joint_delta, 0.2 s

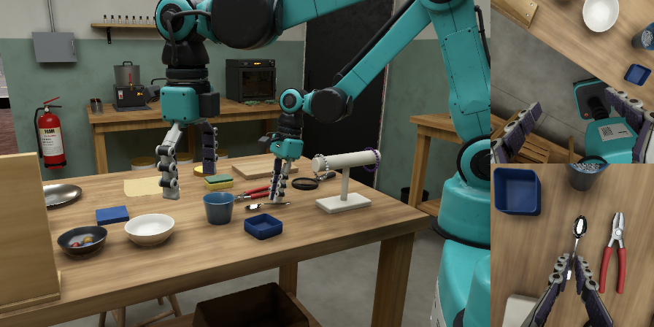R joints 11 21 139 9 84 122, 497 -230 913, 13 14 -98, 72 -69 0, 12. L joints 0 13 106 0 90 0, 525 177 1079, 0 0 -100, 0 -100 0, 116. Torso joints 135. Camera 236 688 1295, 34 -89 -29, -93 -36 0

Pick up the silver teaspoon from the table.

R499520525499501499500
